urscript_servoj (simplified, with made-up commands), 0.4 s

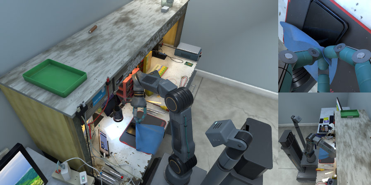R joints 28 14 99 -22 120 18, 375 -74 798, -27 50 -82, -6 -86 -51, 0, tips 0 -8 144, 8 3 142, -4 0 142. Torso joints 153. Camera 93 568 1689, 30 -67 -68, -89 -45 4
servoj([0.4832, 0.2374, 1.7256, -0.3805, 2.0869, 0.3201])
rq_move(255)
set_thumb([0.000, -0.008, 0.144])
set_index([0.008, 0.003, 0.142])
set_middle([-0.004, 0.000, 0.142])
set_torso([0.153])

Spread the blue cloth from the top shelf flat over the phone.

servoj([0.4785, 0.2463, 1.7112, -0.3841, 2.0812, 0.3467])
rq_move(199)
set_thumb([0.000, 0.018, 0.124])
set_index([-0.020, -0.012, 0.116])
set_middle([0.026, -0.015, 0.113])
